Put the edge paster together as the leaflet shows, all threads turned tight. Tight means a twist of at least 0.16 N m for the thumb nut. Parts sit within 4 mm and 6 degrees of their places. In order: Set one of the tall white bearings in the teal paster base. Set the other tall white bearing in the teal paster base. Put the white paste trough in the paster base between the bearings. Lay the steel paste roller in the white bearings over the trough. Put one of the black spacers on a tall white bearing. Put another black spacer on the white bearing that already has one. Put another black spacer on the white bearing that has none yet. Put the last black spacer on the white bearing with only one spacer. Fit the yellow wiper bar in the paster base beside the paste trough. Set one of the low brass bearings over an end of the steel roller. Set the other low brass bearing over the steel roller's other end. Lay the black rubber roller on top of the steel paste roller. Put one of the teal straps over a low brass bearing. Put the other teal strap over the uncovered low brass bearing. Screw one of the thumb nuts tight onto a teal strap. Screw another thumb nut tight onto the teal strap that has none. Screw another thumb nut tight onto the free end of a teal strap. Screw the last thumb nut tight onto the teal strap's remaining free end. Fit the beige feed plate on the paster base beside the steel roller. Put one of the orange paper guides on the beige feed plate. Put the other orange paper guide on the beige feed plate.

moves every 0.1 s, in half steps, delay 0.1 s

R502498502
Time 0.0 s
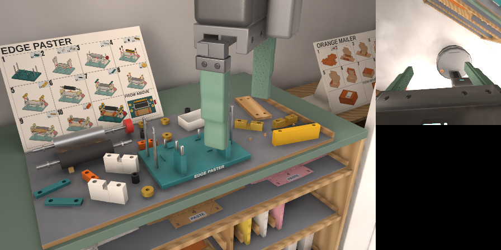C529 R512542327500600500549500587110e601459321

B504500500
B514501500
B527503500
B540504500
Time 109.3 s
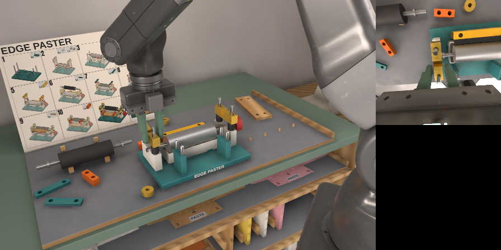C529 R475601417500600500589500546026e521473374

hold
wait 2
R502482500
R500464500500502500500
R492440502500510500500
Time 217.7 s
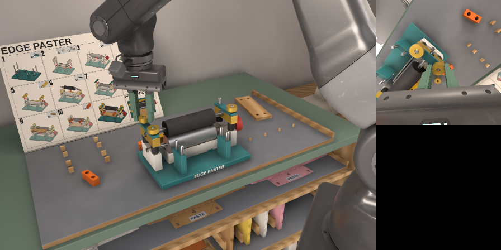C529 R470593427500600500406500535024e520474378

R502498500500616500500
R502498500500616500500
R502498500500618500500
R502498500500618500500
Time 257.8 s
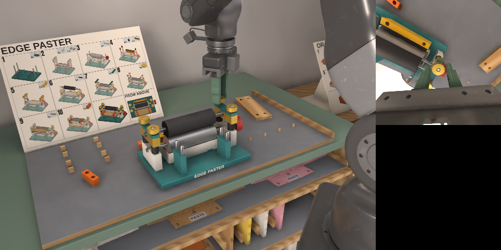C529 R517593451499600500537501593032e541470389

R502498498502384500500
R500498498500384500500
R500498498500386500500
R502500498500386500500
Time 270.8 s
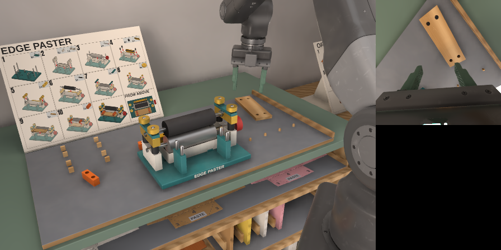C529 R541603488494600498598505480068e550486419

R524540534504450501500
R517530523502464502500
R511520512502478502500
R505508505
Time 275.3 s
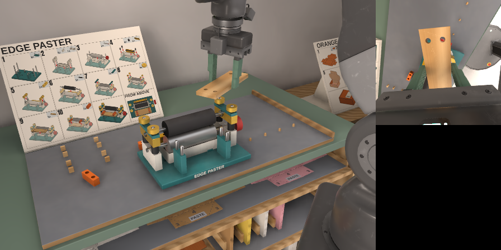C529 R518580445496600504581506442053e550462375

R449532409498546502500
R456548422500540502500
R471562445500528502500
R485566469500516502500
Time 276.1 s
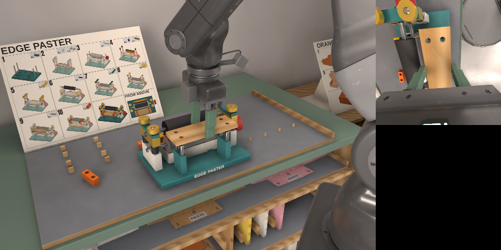C529 R504597419497600507547507412053e539464371

hold
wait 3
R500500500
hold
hold
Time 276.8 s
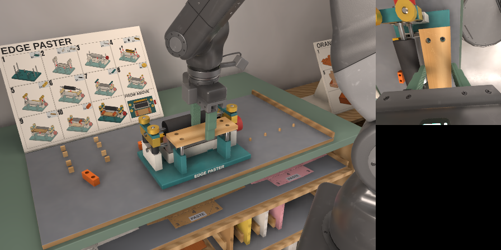C529 R504598419497600507547507412053e538464371

hold
R502504500500502500500
R500510498
R500514498
R502514498
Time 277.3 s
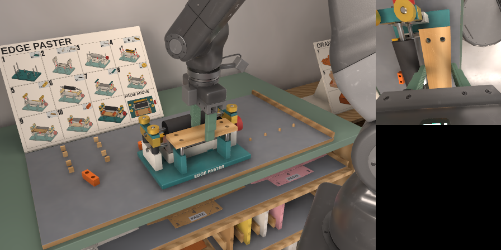C529 R504599419497600507546507412053e537465372

R502516500
R502518500
R502518500
R502518498
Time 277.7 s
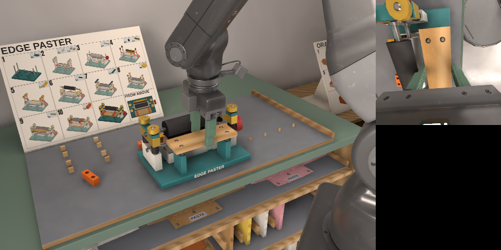C529 R504602419497600507546507412053e534466374

R502510498
hold
hold
R500500500500500500510
R500500500500500500504
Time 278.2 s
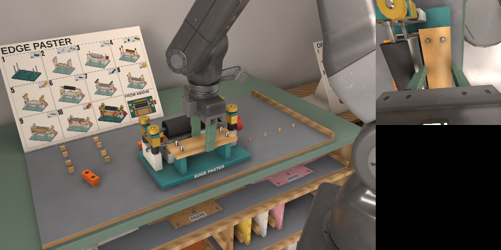C529 R504605419497600507546507412053e532468375

hold
hold
hold
hold
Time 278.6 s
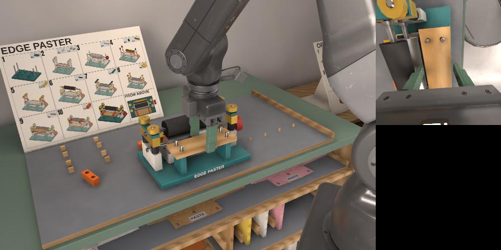C529 R504606419497600506546507412063e532468376

hold
hold
R502482498
R500462498
R495430497500496500500
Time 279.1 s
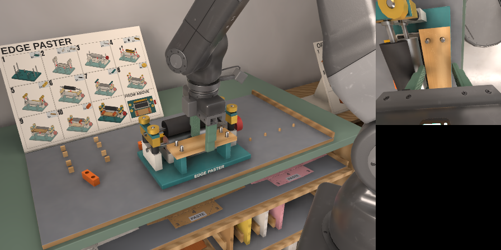C529 R504604419497600507546507412057e533467375

R487408497500490500473
R468404493500472498500
R445416492499452496500
R428440489499442496500
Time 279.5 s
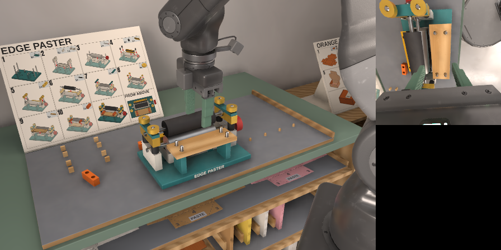C529 R502590418497600506551507415057e544462366

R424464488499438496500
R424484488499436496500
R424498488499434496500
R423510486499434496500
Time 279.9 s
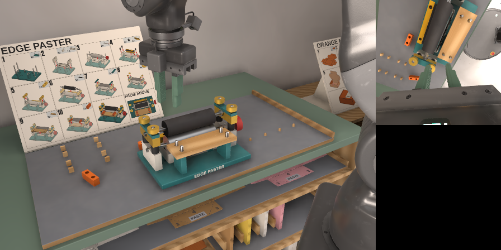C529 R484578416498600505586504450030e540462365

R423520486500436498500
R422532489500436498500
R424544488498436498500
R424558488498436498500
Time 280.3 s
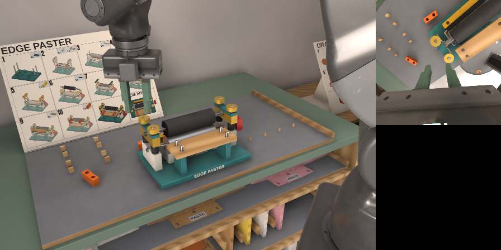C529 R467582413499600503600501496030e527468367

R424568488500434498500
R423574486500434500500
R428578487498438500500
R438574489498446500500
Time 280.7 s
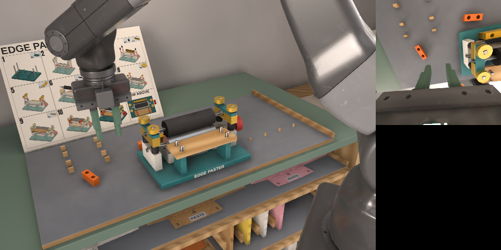C529 R450597410500600502590500544030e510478370

R449564491498454500500
R466546495500470500500
R483528498500484500500
R495512497
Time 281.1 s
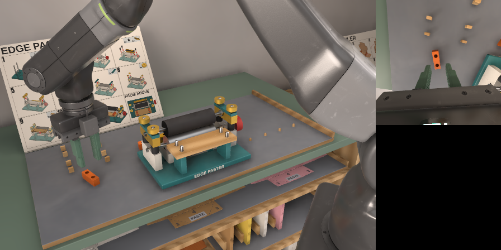C529 R439611409500600500571500571030e497490372

hold
hold
hold
hold
R502510502
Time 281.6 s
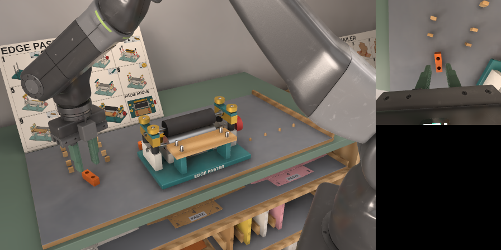C529 R438613408500600500569500573030e496491372

R502522502
R502534500
R502538498
R502530500
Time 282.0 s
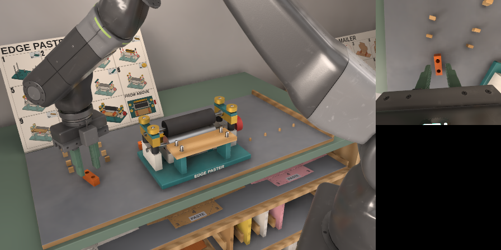C529 R438617409500600500569500573030e494493373

R502518500
hold
hold
R502498500500500500470
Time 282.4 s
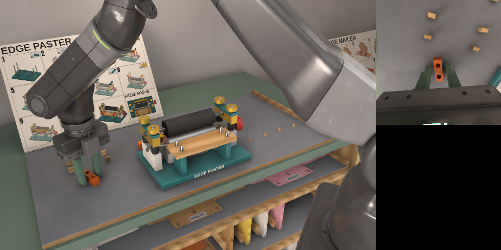C529 R438622408500600500569500573030e492496373

hold
hold
hold
hold
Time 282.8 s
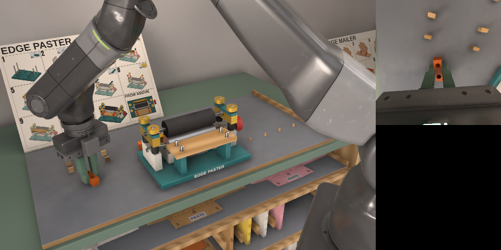C529 R438622408500600500569500573015e492496373

hold
R502484500
R502464500
R508436500500502502500
R516414500
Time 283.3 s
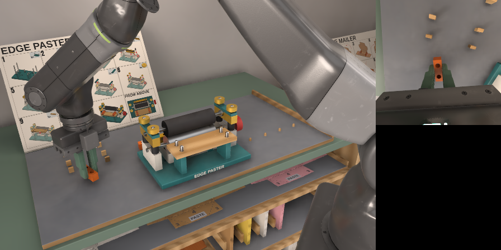C529 R438617408500600500569500572015e493494373

R535402501500506500500
R554404502500510498500
R573412504500512498500
R585424506500514500500
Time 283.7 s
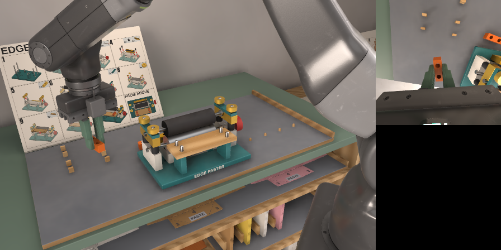C529 R447597409500600500573500569015e506482370

R595438506500516500500
R604452506500518498500
R608470507500520498500
R610488507500520500500
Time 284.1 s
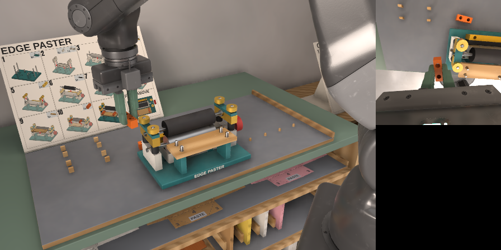C529 R467585410500600500581500559015e524469367

R603512504500518500500
R591532503500516498500
R562550503500512498500
R533556503
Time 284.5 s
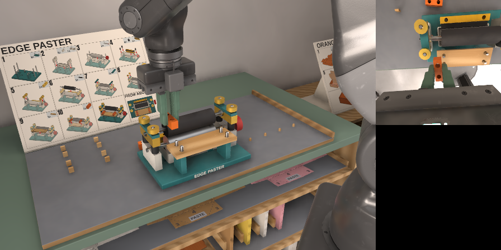C529 R488589412500600500588500548015e535464367

R515548501
R504530499
R502514498
hold
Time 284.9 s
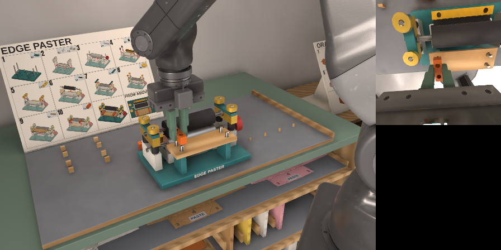C529 R491598412500600500588500547015e531467370

hold
hold
R500504500
R500510500
R500512498
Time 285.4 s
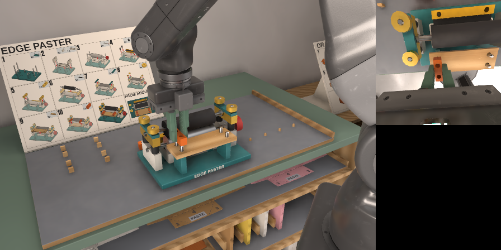C529 R491598412500600500588500547015e531467370

R502512498
R502514500
R502516500
R502510500
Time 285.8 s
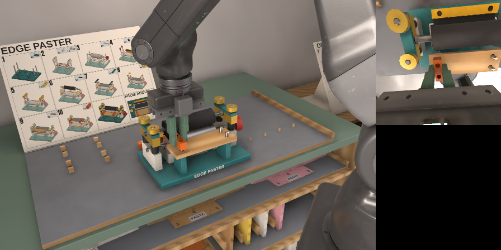C529 R490601412500600500588500547015e528468372

hold
hold
R502498498500502500510
R502500498500502500508
hold
